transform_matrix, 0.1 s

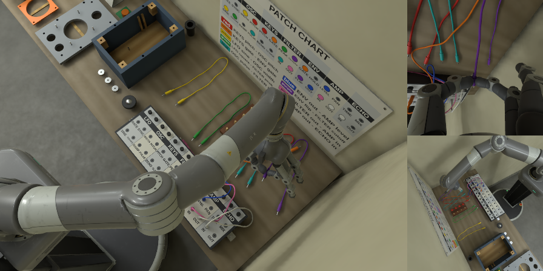R 604 -407 126, -28 -31 -91, 21 -94 26, 3, tips 0 -16 159, 30 96 176, 0 10 161, -30 96 176. Base. Camera 311 -425 1184, 23 22 -95, 66 -75 -2
matrix: 0.937 0.211 -0.277 0.604 0.119 -0.942 -0.314 -0.407 -0.327 0.261 -0.908 0.126; gripper: 0.003; thumb: 0.000 -0.016 0.159; index: 0.030 0.096 0.176; middle: 0.000 0.010 0.161; ring: -0.030 0.096 0.176
base: 0.000 0.000 0.000

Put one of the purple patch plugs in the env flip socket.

matrix: 0.970 0.069 -0.234 0.596 -0.062 -0.858 -0.510 -0.416 -0.236 0.509 -0.828 0.184; gripper: 0.000; thumb: 0.000 0.003 0.146; index: 0.030 0.095 0.176; middle: 0.000 -0.019 0.139; ring: -0.030 0.095 0.177
